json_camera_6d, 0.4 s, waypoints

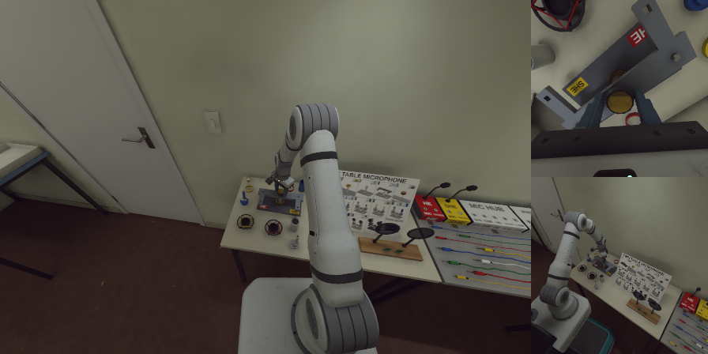R 81 78 950, 0 69 73, -71 -51 48, 46. Base. Camera 849, 0 -69 -72
{"arm": {"position": [0.081, 0.078, 0.950], "rotation": [-0.703, 0.517, -0.489, -0.711, -0.510, 0.483], "gripper": 0.046}, "base": [0.000, 0.000, 0.000]}

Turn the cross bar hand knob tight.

{"arm": {"position": [0.081, 0.078, 0.951], "rotation": [-0.514, 0.627, -0.585, -0.858, -0.377, 0.350], "gripper": 0.041}, "base": [0.000, 0.000, 0.000]}
